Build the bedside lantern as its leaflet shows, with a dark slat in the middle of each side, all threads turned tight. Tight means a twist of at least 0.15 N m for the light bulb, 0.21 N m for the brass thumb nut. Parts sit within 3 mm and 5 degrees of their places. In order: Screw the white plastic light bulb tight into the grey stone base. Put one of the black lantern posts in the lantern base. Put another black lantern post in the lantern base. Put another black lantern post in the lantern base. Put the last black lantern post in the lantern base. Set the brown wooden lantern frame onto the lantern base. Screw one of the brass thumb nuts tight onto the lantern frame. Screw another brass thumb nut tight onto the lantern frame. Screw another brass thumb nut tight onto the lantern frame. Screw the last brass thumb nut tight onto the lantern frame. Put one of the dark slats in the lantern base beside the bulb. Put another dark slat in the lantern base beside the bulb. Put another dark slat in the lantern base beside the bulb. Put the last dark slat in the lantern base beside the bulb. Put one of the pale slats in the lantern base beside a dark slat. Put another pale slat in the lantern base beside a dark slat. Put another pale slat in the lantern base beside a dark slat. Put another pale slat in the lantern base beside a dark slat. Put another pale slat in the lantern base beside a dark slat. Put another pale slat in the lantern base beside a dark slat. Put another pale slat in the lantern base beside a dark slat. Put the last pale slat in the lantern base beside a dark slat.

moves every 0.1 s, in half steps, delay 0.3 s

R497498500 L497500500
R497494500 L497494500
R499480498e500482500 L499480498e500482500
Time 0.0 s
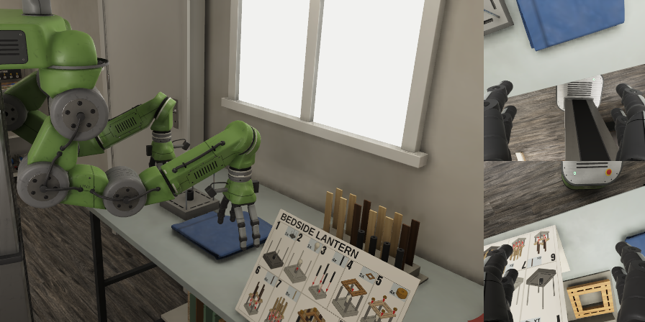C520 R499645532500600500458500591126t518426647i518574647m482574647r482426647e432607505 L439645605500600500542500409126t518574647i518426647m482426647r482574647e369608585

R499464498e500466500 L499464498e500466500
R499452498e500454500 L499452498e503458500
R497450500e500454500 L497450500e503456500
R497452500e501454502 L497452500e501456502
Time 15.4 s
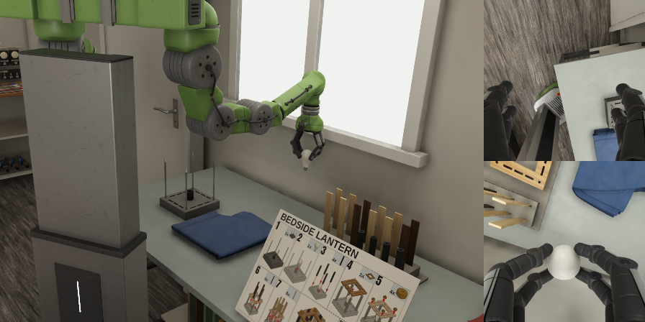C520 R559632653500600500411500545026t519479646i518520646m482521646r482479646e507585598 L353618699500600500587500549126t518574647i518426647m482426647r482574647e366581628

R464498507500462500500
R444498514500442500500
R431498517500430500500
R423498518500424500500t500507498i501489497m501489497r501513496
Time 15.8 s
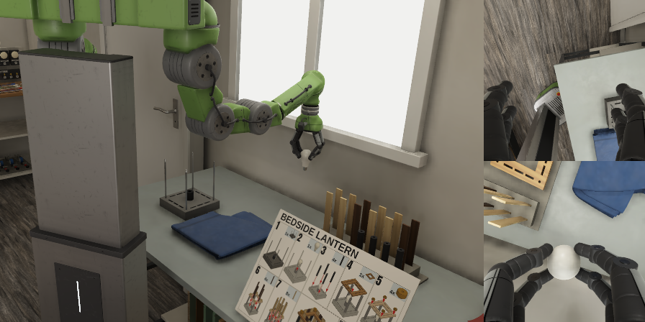C520 R558632654500600500409500541026t519479646i518520646m482521646r482479646e506585598 L354618699500600500587500549126t518574647i518426647m482426647r482574647e366581628

R423498518500420500500t500509497i501487496m501487496r501515495
R426500518500420500500t499510496i501485495m501485495r501516494
R429500519500420503500i501485494m501485495r501517494
R429500519500422503500i501485495m501485495r501516494
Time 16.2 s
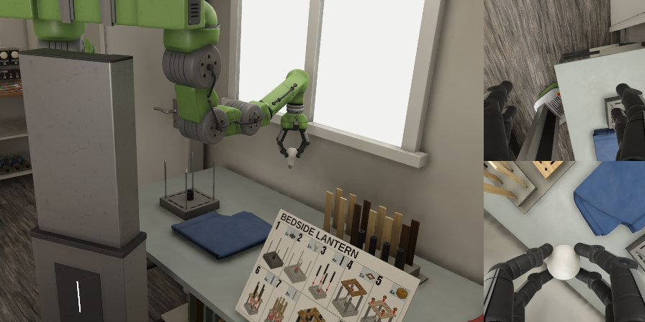C520 R542632658500600500401500485026t519479646i518520646m482521646r482479646e496586597 L353618699500600500587500549126t518574647i518426647m482426647r482574647e366581628

R428498517500422500500i501485495m501485495r501516494
R426500516500420500500t500510497i501484495m501484495r501517494
R429500516501420502500i501483494r501517494
R432498516501422502500t500511496m501483494r501517493
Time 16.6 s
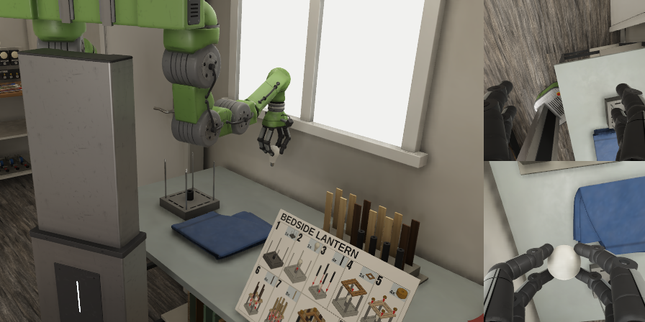C520 R526632663500600500427500431025t518479645i518520646m482520646r482479646e488585596 L353618699500600500587500549126t518574647i518426647m482426647r482574647e366581628

R432498516500422500500i501484494m501484494r501517494
R432500516500420500500t499510496i501485494r501516494
R434500515498420501500t499509497i501485495m501485495r501516495
R435498513500422503500e477482504 Le500502503
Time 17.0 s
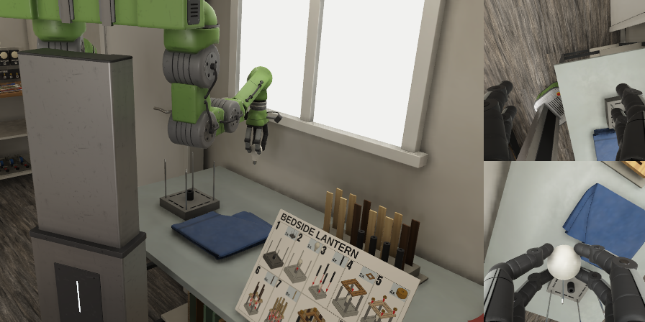C520 R513632667500600500472500404025t519479646i518520646m482520646r482479646e483584596 L353618699501600500587500549126t518574647i518426647m482426647r482574647e366581628

R434498515501422502500
R431498515501420502500
R432500513500420500500
R434498515501422502500
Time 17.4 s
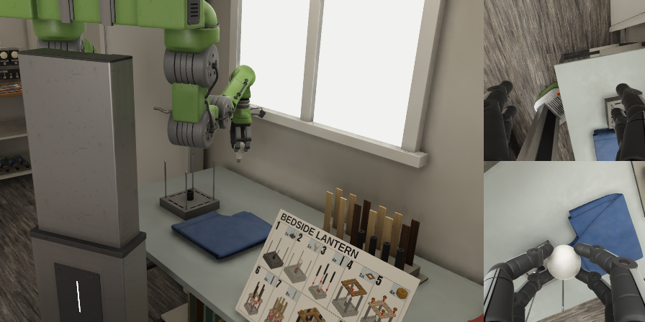C520 R498632670500600499531499405025t519479646i518520646m482520646r482479646e478581597 L353618699500600500587500549126t518574647i518426647m482426647r482574647e366581628

R432500516501422502500
R432498516500422500500i501485495m501486496r501515495e477498517
R432498516500420500500i501485495m501486496r501515495
R432498516501420502500i501486495m501486495r501515494
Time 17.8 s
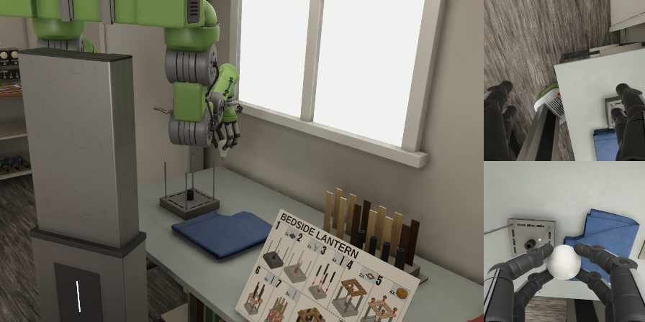C520 R481632675500600500584500445025t519479646i518520646m482520646r482479646e471578599 L353618699501600500587500549126t518574647i518426647m482426647r482574647e366581628

R432498516501422502500i501486495m501486495r501515495e476494521
R434498515501424502500i501486495m501486495r501515495e476496521
R441498514501428502500e476494521
R454498511501444502500
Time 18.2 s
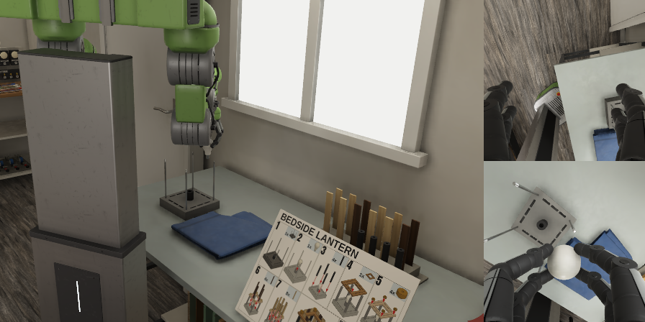C520 R466632679500600500600500503025t519479646i518520646m482520646r482479646e465577603 L353618699501600500587500549126t518574647i518426647m482426647r482574647e366581628

R468500506500462500500
R483498502500480500500t499507498i501488496m501489496r501512496
Rt499505498i501491497m501491497r501510497
R502498496501500502500i501491497m501491497r501510497
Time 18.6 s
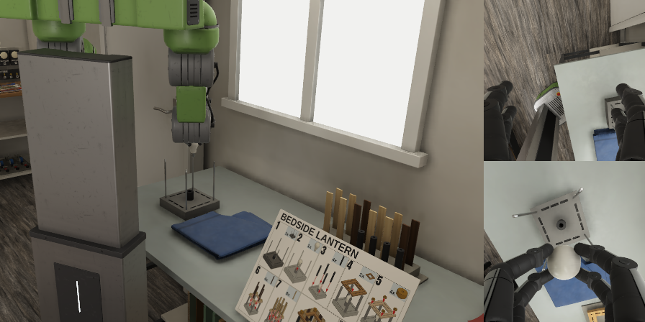C520 R454632683500600500588500548025t519479646i518520646m482520646r482479646e461575606 L353618699501600500587500549126t518574647i518426647m482426647r482574647e366581628

Ri501491497m501491497r501510497
R503502497t500507498i501489497m501489497r501512496
R502518499t500508498i501488496m501488496r501513496
R500540500i501488496m501488496r501513496
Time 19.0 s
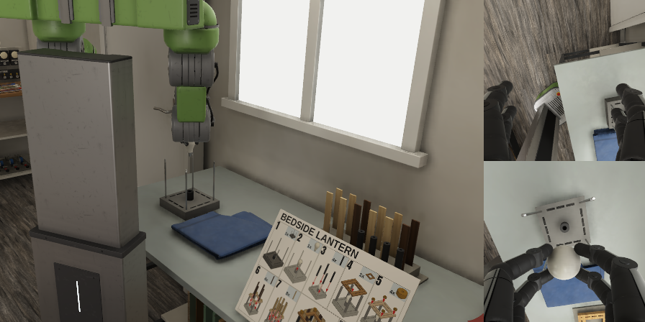C520 R452633683500600500585500553026t518478646i518520646m482521646r482479646e461575606 L353618699501600500587500549126t518574647i518426647m482426647r482574647e366581628

R500566500i501488496m501488496r501513496
R500580500t499507498i501489496m501489497r501512496
R502582499i501488496m501489497r501513496
R502580499t499508497i501487495m501487496r501514495
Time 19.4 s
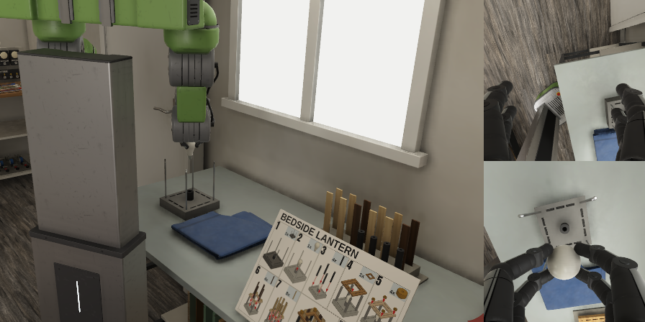C520 R452637683500600500585500553026t519479646i518520646m482521646r482479646e461578606 L353618699501600500587500549126t518574647i518426647m482426647r482574647e366581628

R502574499t500509497i501486495m501486495r501515495
R502568496i501486495m501486495r501515495
R502554496i501486495m501486495r501515495
R502540496t499509497i501486495m501486495r501515495
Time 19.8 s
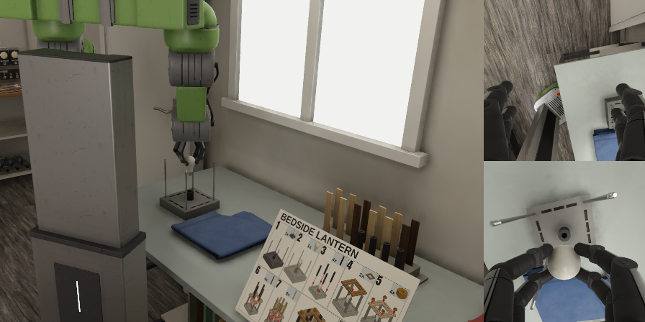C520 R452655684500600499585500553026t518479646i518520646m482521646r482479646e461585607 L353618699501600500587500549126t518574647i518426647m482426647r482574647e366581628

R500520497i501486495m501487496r501515495
Rt499505498i501491497m501492498r501510497
Ri501491497m501492498r501510497
Ri501491497m501491497r501510497
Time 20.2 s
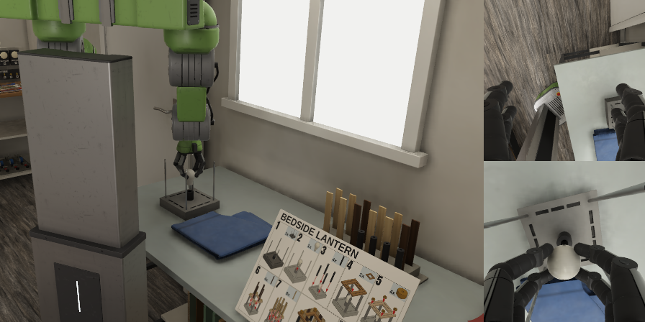C520 R452667684500600500585500553025t519479646i518520646m482520646r482479646e461590608 L353618699501600500587500549126t518574647i518426647m482426647r482574647e366581628

Rt499506498i501490497m501490497r501511497
Rt499507498i501489497m501489497r501512496
R503500497i501489497m501489497r501512496
R503500495i501489496m501489496r501512496
R503498495t500507498i501489496m501489496r501512496
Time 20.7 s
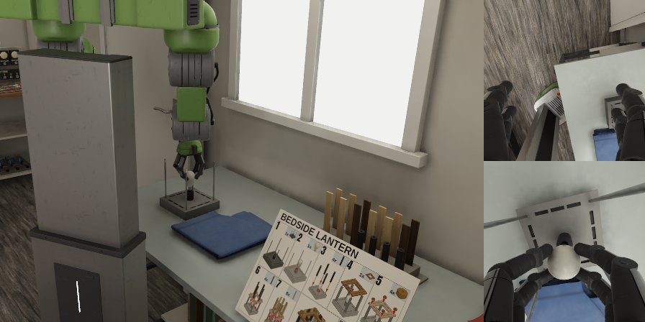C520 R452668684500600500585500553026t518479646i518520646m482521646r482479646e460591608 L353618699501600500587500549126t518574647i518426647m482426647r482574647e366581628

Ri501489496m501489496r501512496
Ri501490497m501490497r501512496
Ri501490497m501490497r501512496
R500500497i501490497m501490497r501512496
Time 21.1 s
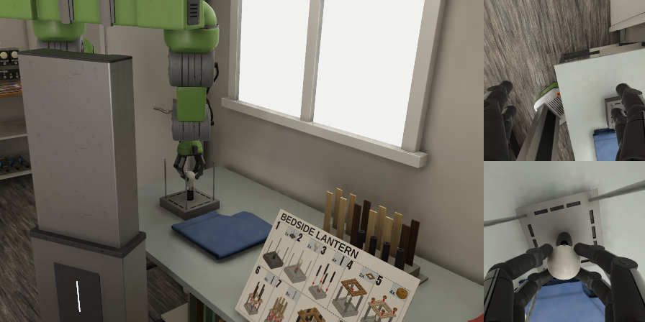C520 R452668684500600500585500553026t519479646i518520646m482520646r482479646e461591608 L353618699501600500587500549126t518574647i518426647m482426647r482574647e366581628

R499504498i501490497m501490497r501512496
R499508498i501490497m501490497r501511497
R502508499i501490497m501490497r501511497
R502506499i501490497m501490497r501511497
R502506496i501490497m501490497r501511497
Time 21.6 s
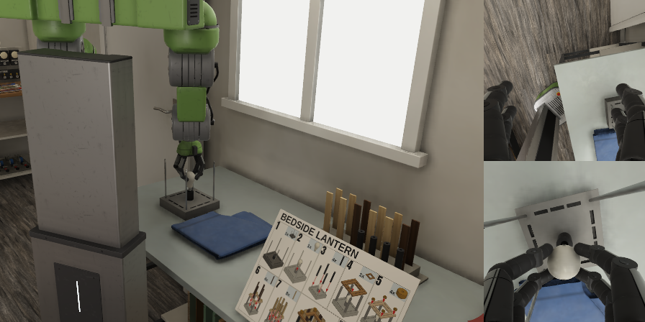C520 R452669684500600500585500553026t519479646i518520646m482520646r482479646e461591608 L353618699501600500587500549126t518574647i518426647m482426647r482574647e366581628

R502510496t499508498i501488496m501489497r501513496
R502514496t499509497i501486495m501487496r501515495
R503516495t499510497i501485495m501486495r501516495
R503498495i501485495m501486495r501514495
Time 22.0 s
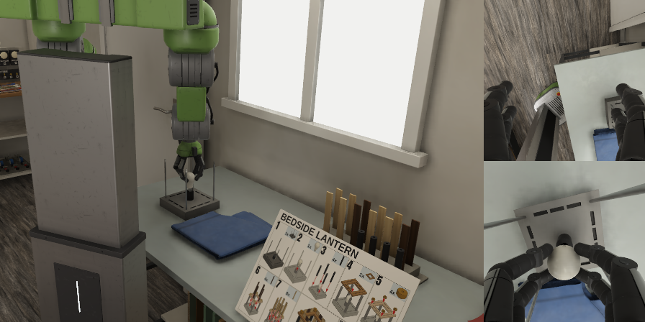C520 R452670684500600500585500553026t519479646i518520646m482520646r482479646e460591608 L353618699501600500587500549126t518574647i518426647m482426647r482574647e366581628

Ri501486495m501487496r501514496
Ri501486495m501487496r501514495
Ri501486495m501487496r501514496
Ri501485495m501487496r501514496
